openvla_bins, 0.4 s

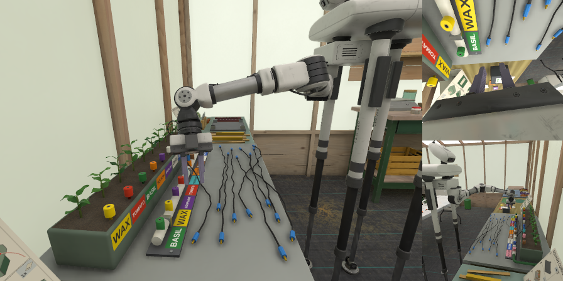R -45 104 550, 10 98 -19, 99 -7 14, 30. Base. Camera 413, -2 -96 -28

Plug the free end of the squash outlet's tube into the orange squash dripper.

129 178 124 97 176 143 106 128 128 128
